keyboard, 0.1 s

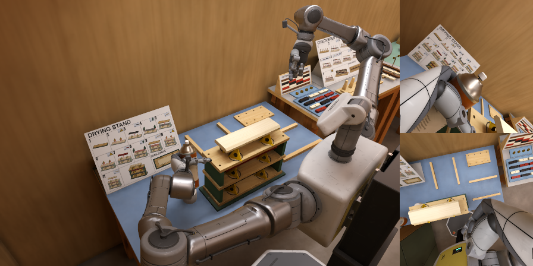R 355 561 1056, -26 57 -78, 14 82 55, 0, tips 22 47 87, 18 52 135, 7 47 81, -11 44 71. L -31 799 880, 58 24 78, 81 -21 -54, 64, tips 7 25 127, 21 -53 122, 4 -58 120, -13 -58 120. Base. Camera 1085, 0 62 78, 100 1 0

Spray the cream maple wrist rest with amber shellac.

L> a1 r2 w1 k4 l1 x15
